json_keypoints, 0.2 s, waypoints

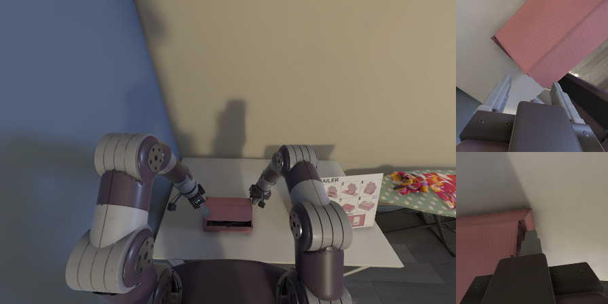R 460 -129 875, 1 19 -98, 0 -98 -19, 0. L 368 127 990, -1 -23 -97, -79 -59 15, 74. Base. Camera 26 2 1650, 73 1 -69, 2 -100 0
{"right": {"points": [459.0, -152.5, 992.5, 460.0, -119.4, 876.7, 460.1, -139.1, 872.8]}, "left": {"points": [368.9, 154.2, 1106.8, 330.7, 99.0, 996.8, 405.0, 154.8, 983.1]}, "base": [0.0, 0.0, 0.000]}

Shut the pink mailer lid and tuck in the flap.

{"right": {"points": [458.7, -152.7, 993.7, 459.7, -119.7, 878.0, 459.8, -139.3, 874.1]}, "left": {"points": [370.7, 98.8, 1111.4, 324.1, 65.1, 996.1, 411.0, 99.9, 989.0]}, "base": [0.1, 0.0, 0.000]}
